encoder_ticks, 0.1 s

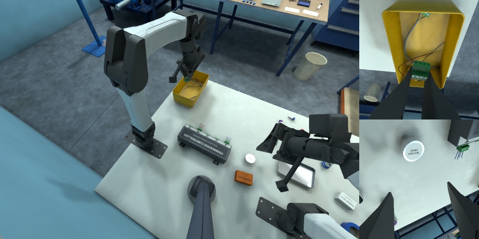R joints 29 -34 138 46 78 25, 219 -153 97, 34 41 -85, -18 91 37, 75. L joints 6 3 95 65 87 -3, 372 259 147, 29 -8 -95, 17 99 -3, 19. Camera -100 34 631, 46 26 -85, 49 -87 0
2374,1662,3620,2567,2940,2337,75,2121,2081,3132,2783,3041,2019,19

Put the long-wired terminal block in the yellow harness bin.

2374,1662,3620,2567,2940,2337,75,2126,2107,3143,2764,3036,1934,9
